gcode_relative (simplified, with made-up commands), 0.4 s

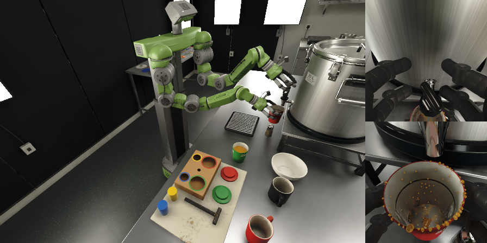R 661 150 140, 77 41 -49, 48 -88 0, 69, tips 18 -45 146, 18 40 146, -18 39 146, -18 -41 147. L 689 165 318, 80 15 -58, 19 -98 0, 33, tips 18 25 146, 18 -25 147, -18 -25 147, -18 25 147. Base. Camera 823 -826 751, -56 56 -60, 75 66 -8

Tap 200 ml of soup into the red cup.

T1 G91 G1 X0.0 Y0.0 Z0.0 A0.0 B0.0 C0.0 S54.0
T2 G91 G1 X-7.0 Y7.6 Z2.1 A0.0 B0.1 C0.5 S33.7
